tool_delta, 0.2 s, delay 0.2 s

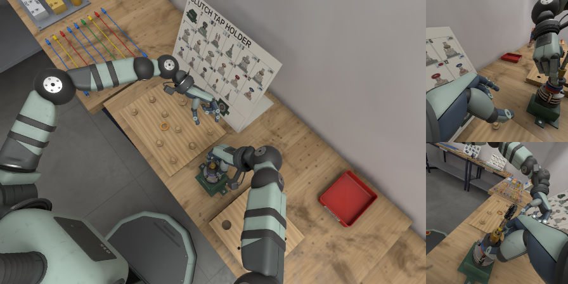R -19 711 207, -37 89 -26, -58 0 82, 17, tips 13 19 104, 12 59 105, 6 38 52, -9 36 47. L -39 711 366, 9 71 -70, -99 0 -14, 32, tips 13 -9 105, 13 -70 105, 5 -37 62, -9 -34 56. Base. Camera 847, -3 93 38, 100 3 0

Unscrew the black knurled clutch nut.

R501500499509501483485t501520494i503481494m500500500r500500500 L500500500500500500501t500500500i499500500m500500500r500500500 B500500500
